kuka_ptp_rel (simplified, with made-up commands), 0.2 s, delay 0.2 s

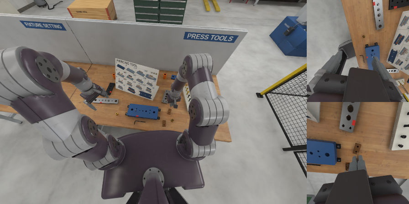R joints 0 27 38 99 -3 15 -3, 400 -192 127, 0 -1 -100, 9 -100 1, 6. L joints 20 9 10 120 0 40 35, 358 296 313, 1 1 -100, 82 -58 0, 94. Torso joints 853. Base. Camera 9 -6 863, 50 -4 -86, -9 -100 0

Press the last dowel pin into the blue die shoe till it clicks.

R: PTP_REL {A1 -9.34, A2 2.01, A3 -0.88, A4 -2.20, A5 -1.28, A6 1.17, A7 9.77}
R: GRIP(0.3)
